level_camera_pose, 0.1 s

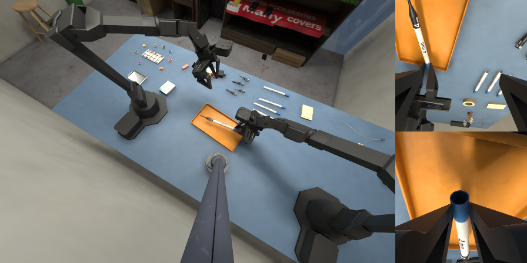R 185 592 242, -47 85 25, -41 4 -91, 13. L 68 444 401, 45 86 -26, 42 5 91, 66. Camera 642, 0 93 36, 100 0 0
R546648311453585525459504409013 L517611350545586474542505591066

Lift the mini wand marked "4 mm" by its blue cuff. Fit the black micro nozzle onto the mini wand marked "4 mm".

R546651311454586524460504409009
